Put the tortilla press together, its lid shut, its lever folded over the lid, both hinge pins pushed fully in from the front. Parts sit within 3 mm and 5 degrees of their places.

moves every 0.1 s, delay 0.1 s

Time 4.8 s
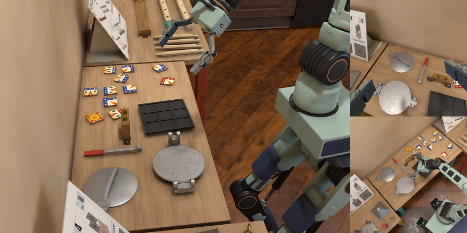C537 R501643500436567462437484576138e626559520

hold
B500499500
B499496499
B498492498
B498487497
B497483496
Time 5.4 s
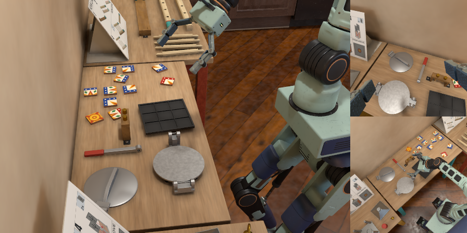C537 R501643502436567462438484576138e626559522

B496480496
B495477495
B495474494
B494471493
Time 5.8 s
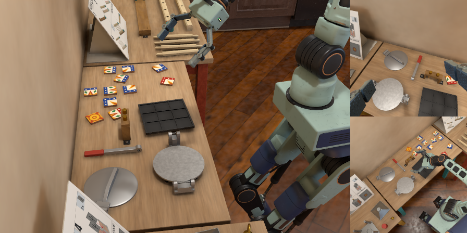C537 R500643512436567463439484577138e625559530

B493468493
B493466492
B493464492
B493463491
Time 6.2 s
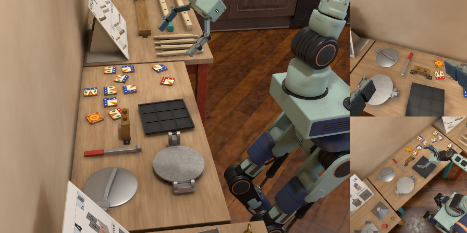C537 R499643528435567464440484579138e625559544

B492462491
B492462491
B492462492
B493462492
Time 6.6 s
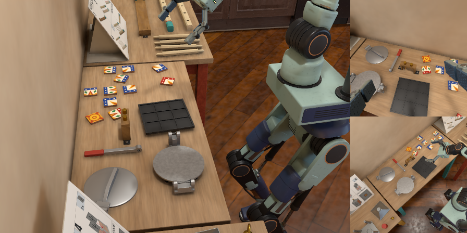C537 R499643548434567466442484580138e624559560

B493463492
B493465492
B493466492
B493469492
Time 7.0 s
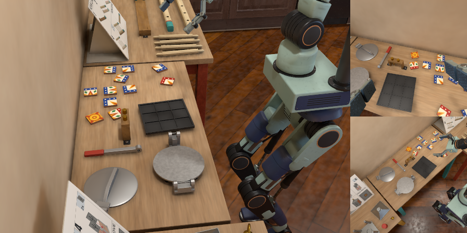C537 R499643568433567468444484582138e625559576

B494471493
B495474494
B496478495
B496481496
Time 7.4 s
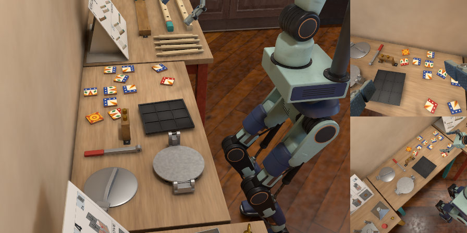C537 R499643583432567469446484583138e625559589

B497484497
B498488497
B498493498
hold
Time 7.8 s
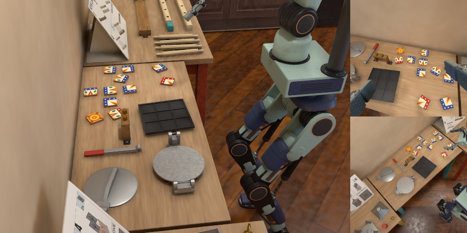C537 R499643592432567470447484583138e625559597

hold
hold
hold
hold
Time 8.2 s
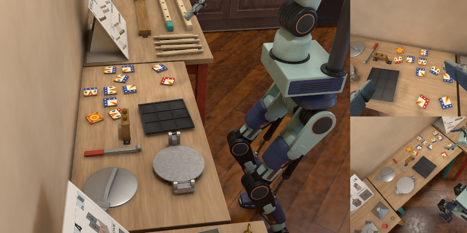C537 R499643592432567470447484583138e626559597

R496504490500498500492
R492510478499496499476
R487516465499494499500
R484519456499492499466
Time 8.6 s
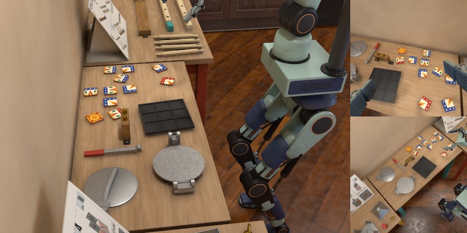C537 R498645588433567468445485582131e622559597

R482522450499490498500
R481523448499490498477
R481523446499490499500
R482523446499490499482
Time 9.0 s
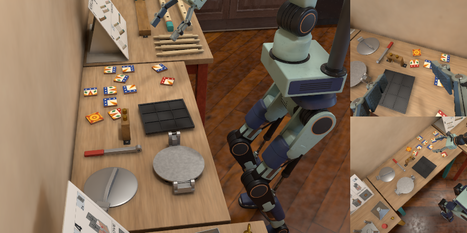C537 R490654567440569458434487574091e605557590

R482523447499490499500
R481524447499490499489
R481524447499490498500
R481524446499490498489
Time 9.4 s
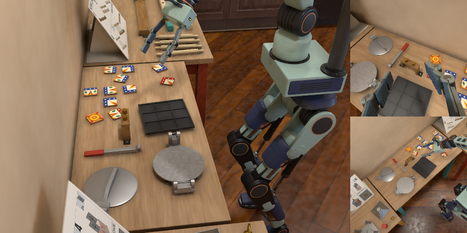C537 R483665544449570450424490564068e587560575

R482524446499490499500
R482524447499490499489
R481524448499491499500
R481525447500491498490e468529469
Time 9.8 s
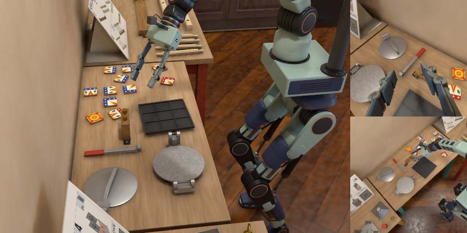C537 R475676522459571442415493552051e570568561

R482525448500491498500e470531470
R482526447499490499492e470534472
R481526447499490499500
R481526447500491499500
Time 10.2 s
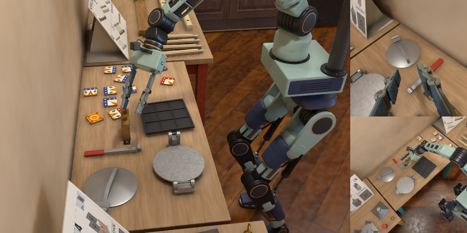C537 R466688496472572436407496537035e554586546

R482525448500491499500
R482525449500491499500
R482525452500492499500
R484522456500493499500
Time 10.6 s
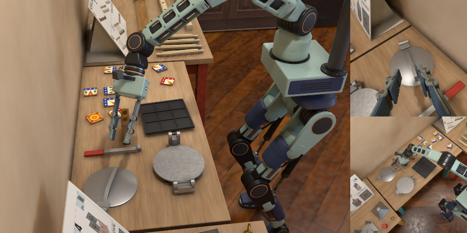C537 R459698476482573434403499525035e546600539

R488517467500494500500
R491511477499496500500
R494505489
hold
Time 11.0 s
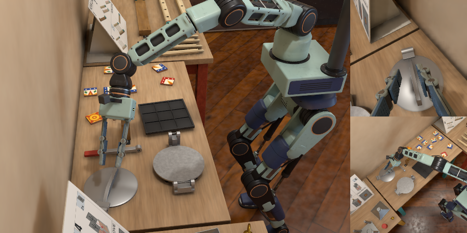C537 R454706461489574433401500516035e538619534

hold
R500500500
R500502499
R500510497
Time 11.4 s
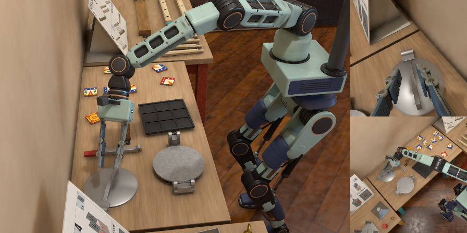C537 R454707461489573432401500516035e538620534

R499520495500500500497
R498527493500500500497
R498528493500501500496e497524494
R499524494
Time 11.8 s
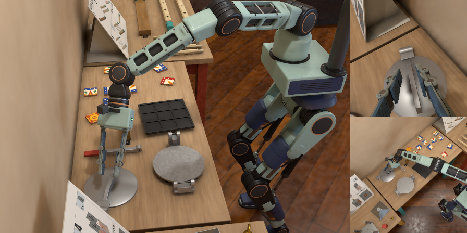C537 R453714459489573433401500516032e536626534

R500519495
R499510498
hold
hold
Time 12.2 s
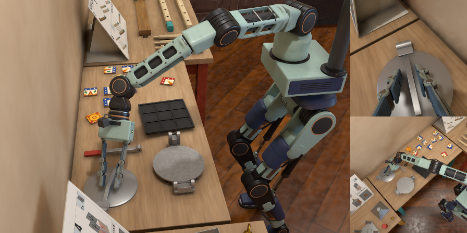C537 R453722457489573433401500517031e536633532

R500500500500500500469
hold
hold
hold
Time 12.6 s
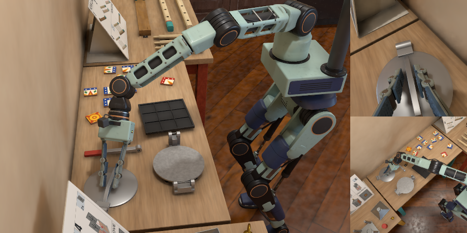C537 R453722457489573433401500517019e536633532

hold
hold
hold
hold
R500494500
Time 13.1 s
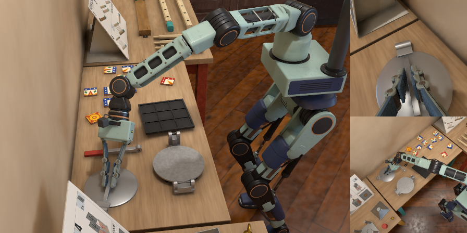C537 R453722457488573433401500517011e536633532

R500486500500499500500
R501473500500499501500
R503458501499499502500
R514447507499497502500
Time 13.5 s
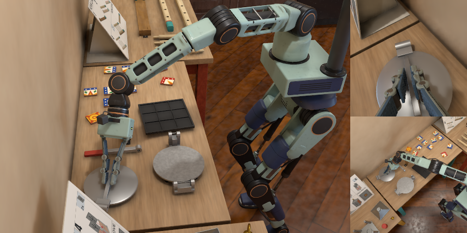C537 R453717457489574433401500516011e536630532

R527451513500495501500
R542465517499493502500
R553483521499491502500e525451505
R559494523500490501500
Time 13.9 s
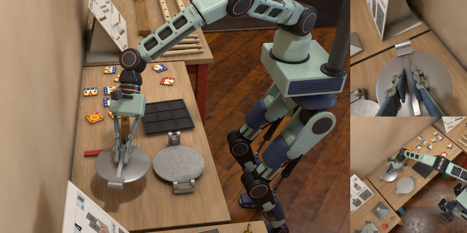C537 R466702463492573432400496509011e544608534

R558496523500490502500
R558499523500490502500
R555502522500491501500
R547505519500492501500
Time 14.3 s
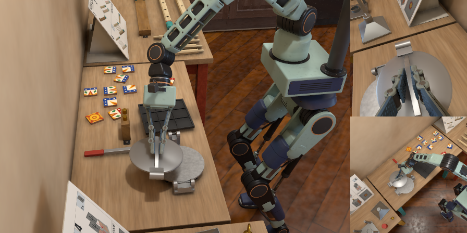C537 R491702473498573432400493495011e554592538

R538508515500493501500e507491503
R524511510500494501500
R511512504
R503507503
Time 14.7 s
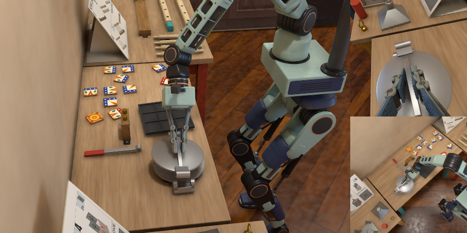C537 R505707478503573432401491486011e557587540

hold
hold
hold
hold
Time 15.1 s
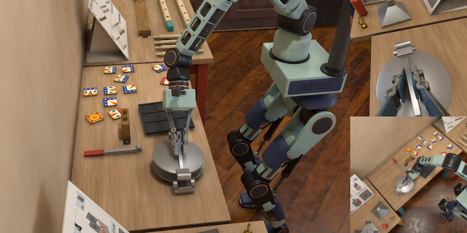C537 R505709478503573432401491486011e556588540

R500496501
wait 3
R501495501
R501495501499500500500
hold
R500496502
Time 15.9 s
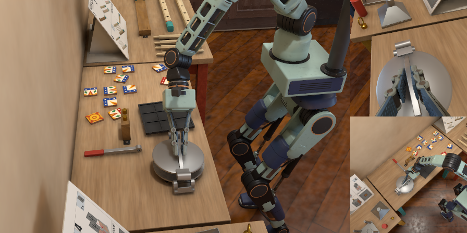C537 R506709478503573432401491486011e556588540

hold
hold
R501498501501500500500
R501499501
R501501501
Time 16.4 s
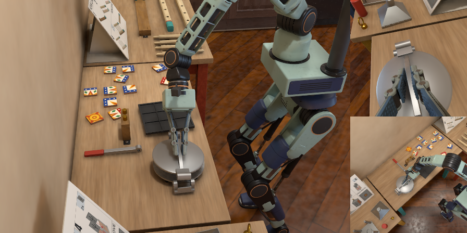C537 R505709478504574432401492486011e556588539

R500501502500500501500
R500500502
R501498501
R502498501500500499500
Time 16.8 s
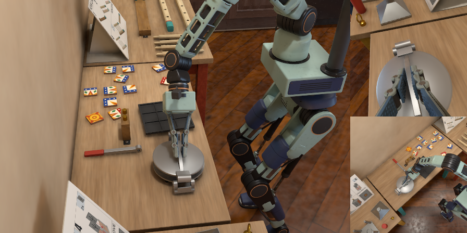C537 R506711478503574433401492486011e556589539

R502498502
R500499502500500498500
R500500502500500497500
R499501501500500496500
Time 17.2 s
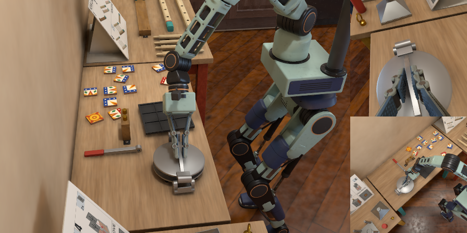C537 R506712478505575434401494486011e555590538

R499501501500500497500
R499501501500500497500
R499501501
R499501501499500499500
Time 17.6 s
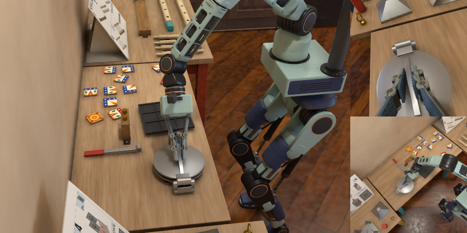C537 R505715478509575434401500486011e553593537

R500501501
hold
hold
R501501501500500500518
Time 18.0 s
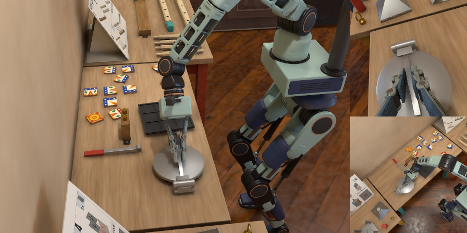C537 R505716478510575434401500486011e552594537

hold
R501502501
hold
R500500501
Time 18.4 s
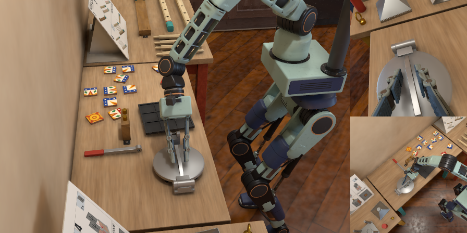C537 R505716478510575434401500486030e552594537

R500491502
R499481504500501500500
R491475508501510500500
R481476512501521500503
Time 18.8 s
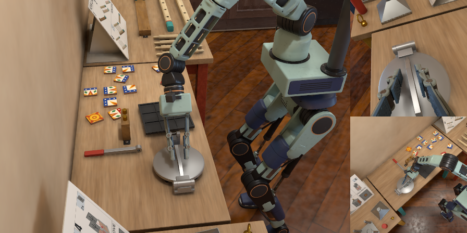C537 R505712479509574434401500486030e553592538

R473482513502529500500e520480505
R470490513502533500500e519486500
R469496513502535499500
R468498515502536499500
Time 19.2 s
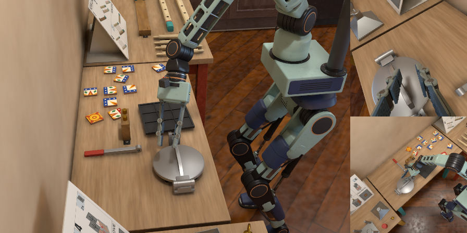C537 R495705484484576437403500525033e561583541

R468500514502536499500
R469502514502536499500
R468504514502536498500
R468506515502535498500
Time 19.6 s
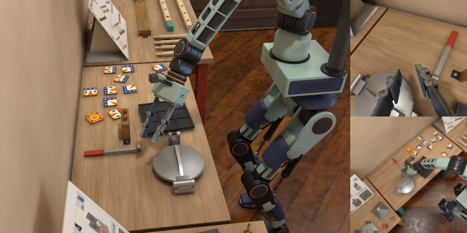C537 R481705490457579456430501571033e565582539

R469506514502533499500
R473505512501531499500
R480504510501524499500
R486504507500516499500
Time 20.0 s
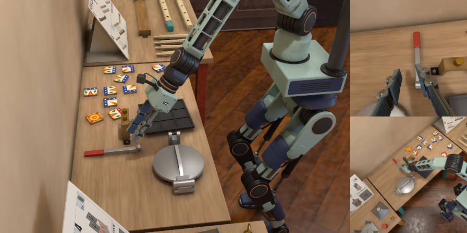C537 R468708496444581484472500596033e559586540

R493502503500508500500
R497500501500503500500
R500500500
hold
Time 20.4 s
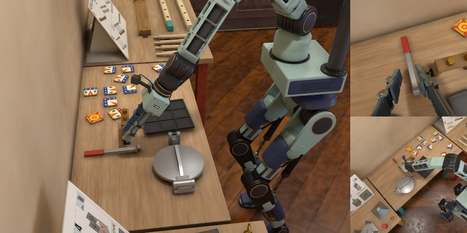C537 R465709498443582493487500599033e556589539

hold
hold
R499500500
hold
hold
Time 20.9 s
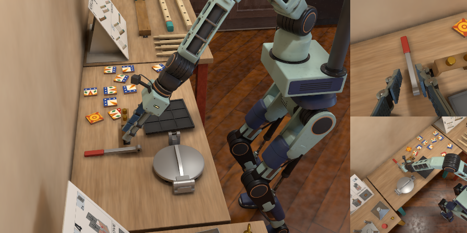C537 R465709498443582493487500599033e556589539

R500500499
hold
hold
R493510500
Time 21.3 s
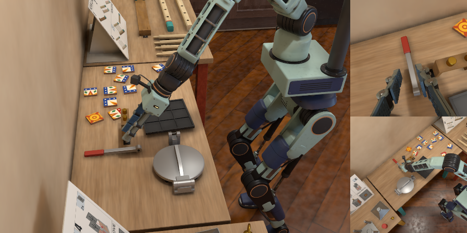C537 R464709498443582493487500599033e556589539

R486520500
R483528499
R485529499
R489526499
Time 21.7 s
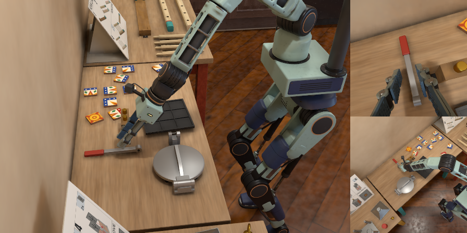C537 R459718498444582493487500599033e551595537

R494521499
R498511499500499501500
hold
hold
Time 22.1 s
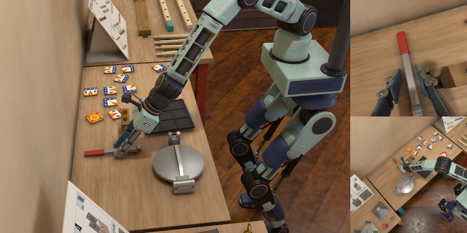C537 R457725497443582493487500599033e548603533

R500500500500500500467
hold
hold
hold
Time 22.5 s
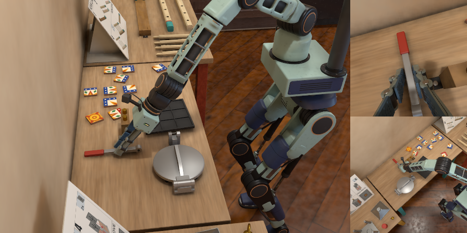C537 R457725497443582493487500599016e549603532

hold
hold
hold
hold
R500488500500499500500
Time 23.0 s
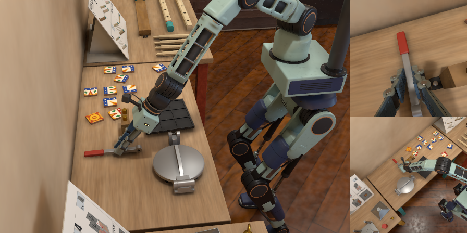C537 R457725497443582493487500599015e549603532

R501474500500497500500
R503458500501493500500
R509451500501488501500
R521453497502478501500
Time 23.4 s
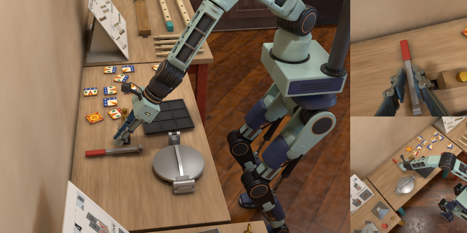C537 R457712497443581489479499598016e549596539

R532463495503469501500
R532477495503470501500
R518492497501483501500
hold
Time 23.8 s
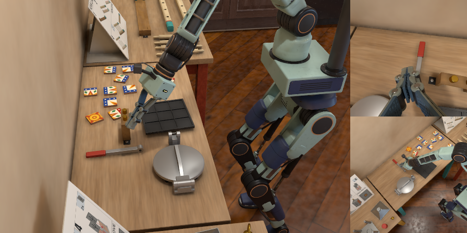C537 R469698495449580470443495582000e553580557

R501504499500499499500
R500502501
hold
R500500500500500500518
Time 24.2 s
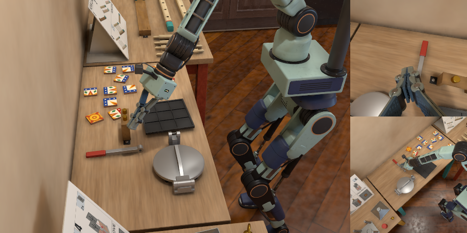C537 R469699495450581469442495582000e553580558

R499503501500505500500
R498506503499512499533
R497513502498519498500
R494519505498525498511
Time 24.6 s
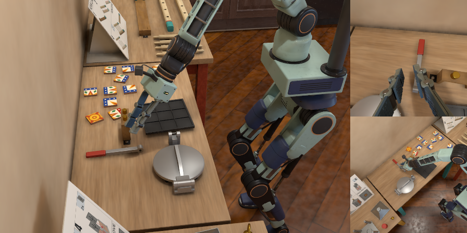C537 R469701496447581474452497588030e555581554

R494521504498524499500
R496519504498519499500
R498513503499513500500
hold
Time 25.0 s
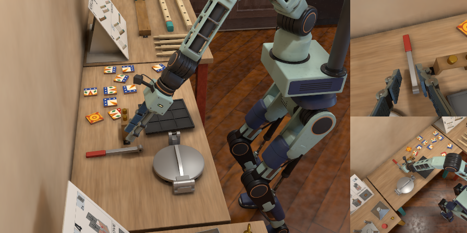C537 R467710498444582490482500598034e557587540

hold
hold
hold
hold
R492509499
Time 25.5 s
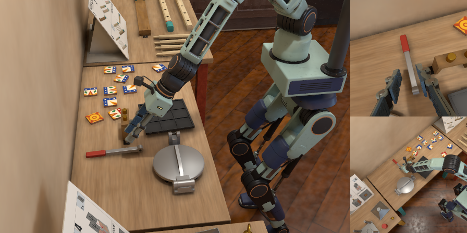C537 R467710498443582491485500599034e558588538

R485519498
R481526498
R483526498500500500497
R488523498
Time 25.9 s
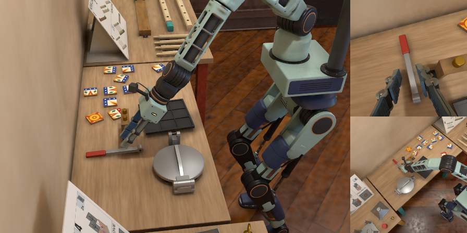C537 R462717497443582492485500599034e552595536

R494519499
R498511499
hold
hold
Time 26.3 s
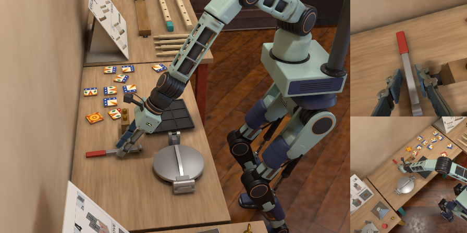C537 R458725497443582492485500599031e549602533

R500500500500500500469
hold
hold
hold
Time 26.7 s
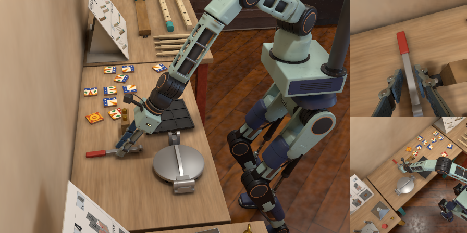C537 R458725497443582492485500599022e549602532

hold
hold
hold
hold
R500489500500498500500
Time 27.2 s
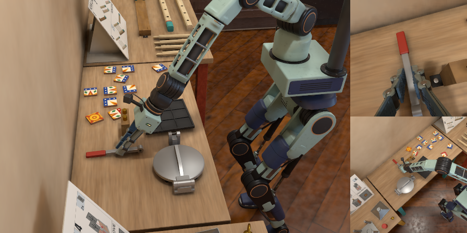C537 R458725497443582492485500599015e549602532

R501475501500497500500
R503458501500493500500
R509451500501488501500
R519452497502479501500
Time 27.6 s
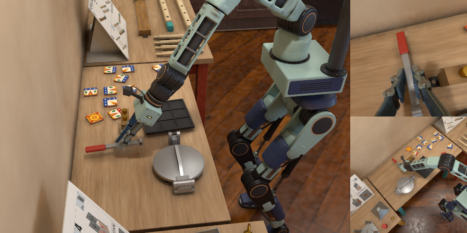C537 R459716497444582488479500598015e549595539

R530461495503470502500
R536474495503465502500
R540487494503464502500
R541497493503463503500
